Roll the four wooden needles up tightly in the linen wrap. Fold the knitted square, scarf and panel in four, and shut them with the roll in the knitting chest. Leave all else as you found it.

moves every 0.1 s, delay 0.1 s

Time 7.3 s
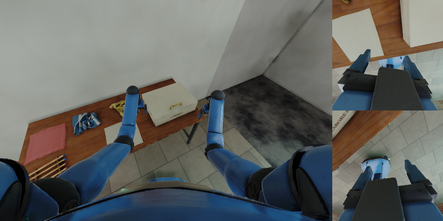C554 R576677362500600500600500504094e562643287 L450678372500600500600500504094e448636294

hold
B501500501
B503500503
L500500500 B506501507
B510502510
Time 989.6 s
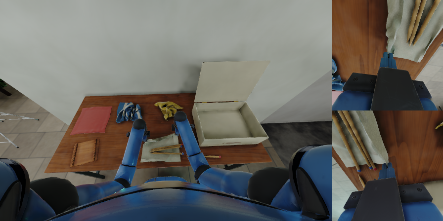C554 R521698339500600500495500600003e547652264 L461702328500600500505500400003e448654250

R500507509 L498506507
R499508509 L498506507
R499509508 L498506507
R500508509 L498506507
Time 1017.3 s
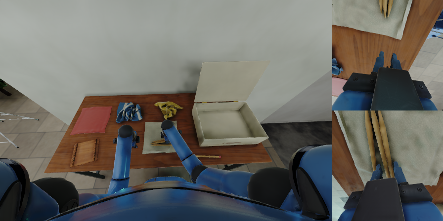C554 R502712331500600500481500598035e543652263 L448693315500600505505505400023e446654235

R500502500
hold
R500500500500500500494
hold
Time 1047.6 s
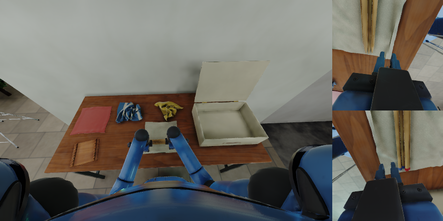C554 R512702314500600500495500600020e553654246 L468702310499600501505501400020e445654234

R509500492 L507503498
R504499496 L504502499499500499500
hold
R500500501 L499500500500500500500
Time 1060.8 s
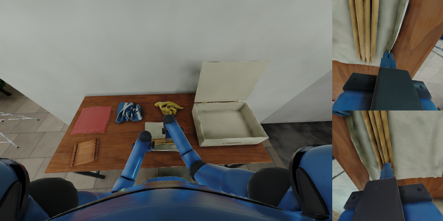C554 R505707333501599489495511599000e542650268 L470712313500600500505500400002e446654236

R500502500
hold
hold
hold
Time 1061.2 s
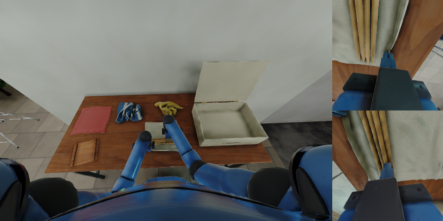C554 R505708333500599490495510599000e542650268 L470712313500600500505500400002e446654237

hold
R500501500495500500500
R500502501491500499500
R500502502490500499500
R500503502490500500500
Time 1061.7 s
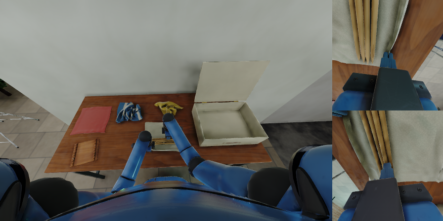C554 R505709333501598481495519598000e540649272 L470712313500600500505500400002e446654237

R500503501494500500500
R500503500
R500503499
hold
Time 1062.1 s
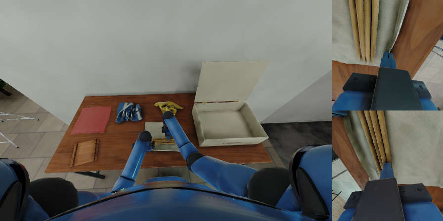C554 R505710334501597474495526596000e538647277 L470712313500600500505500400002e446654237

R500501499
R500501500
R500500501
R500500502
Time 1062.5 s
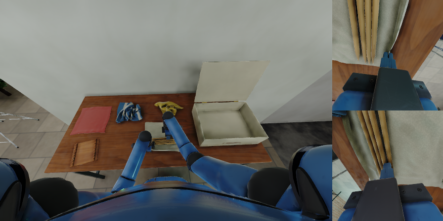C554 R505710334502597474495526597000e538647277 L470712313500600500505500400002e446654237

R500501503
R500501504
R500501505
R500501506
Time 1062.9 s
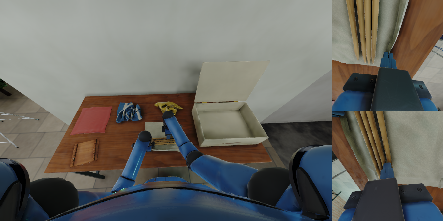C554 R505711336502597474495526596000e538646279 L470712313500600500505500400002e446654237

R500501506
R500501506
R499501506
R499501506
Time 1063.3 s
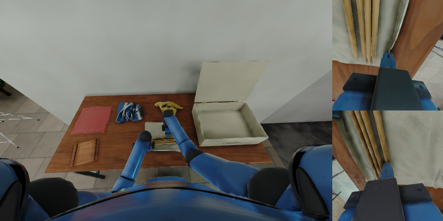C554 R504711338502597474495526596000e537644282 L470712313500600500505500400002e446654237

R500501505
R500501504
R500501504
R500500503
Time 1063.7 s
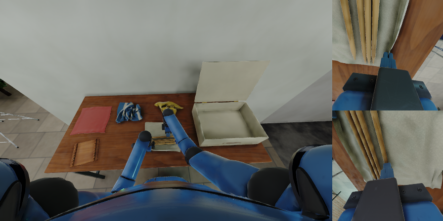C554 R504711340502597474495526596000e536643284 L470712313500600500505500400002e446654237

R500499501
R500497500
R500495500
R500493500501500500510
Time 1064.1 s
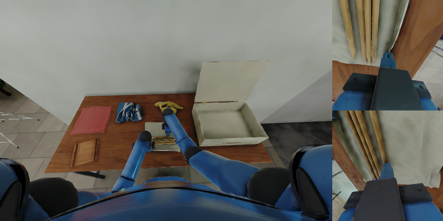C554 R504711341502597474495526596000e536643283 L470712313500600500505500400002e446654237

R500494499505500500509
R500496497508500500515
R500497496510500501500
R500496497511500501521
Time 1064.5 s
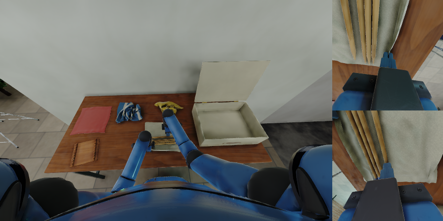C554 R504708340501599485495515599008e539647277 L470712313500600500505500400002e446654237

R500497498510500500500
R500498498508500500505
R500499498506500501500
R500499499505500500500
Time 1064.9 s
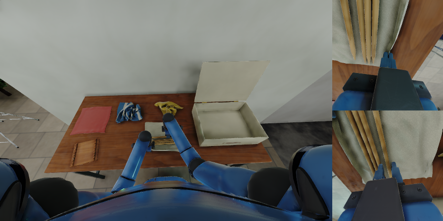C554 R504707339500600497495504600024e540649271 L470712313500600500505500400002e446654237

hold
R500499499
hold
hold
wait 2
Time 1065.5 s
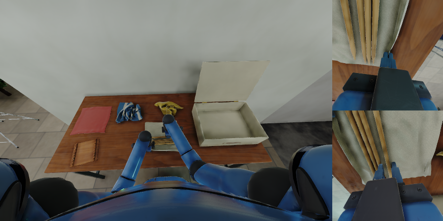C554 R504707339500600500495500600024e541650268 L470712313500600500505500400002e446654237

hold
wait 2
R500504501500499500496
R500508502500498500500
R500510501
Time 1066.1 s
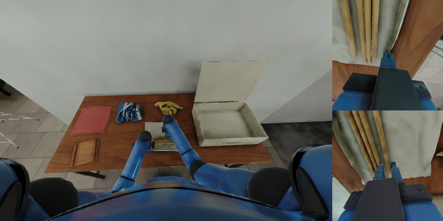C554 R504708339501600500494500600024e541650269 L470712313500600500505500400002e446654237

R500509501
R500508500
R500507500
R500505499
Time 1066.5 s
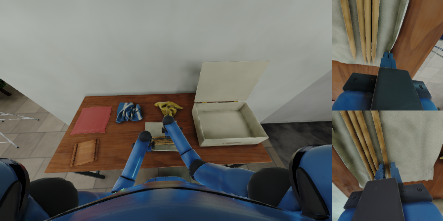C554 R504712339500600500493500600020e541650269 L470712313500600500505500400002e446654237

R500503499
R500502500
hold
hold
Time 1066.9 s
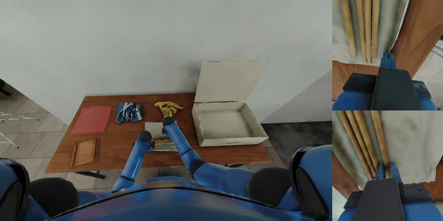C554 R504713339501600500493500600020e541650269 L470712313500600500505500400002e446654237

R500499500500500500495
hold
R500500499
hold
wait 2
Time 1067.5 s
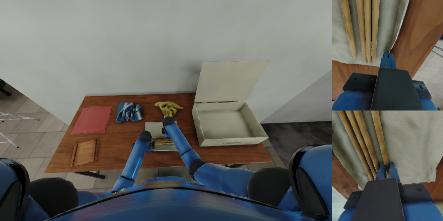C554 R504714339501600500493500600015e541650269 L470712313500600500505500400002e446654237

R500499500500500500493
R500499499
hold
R500500499
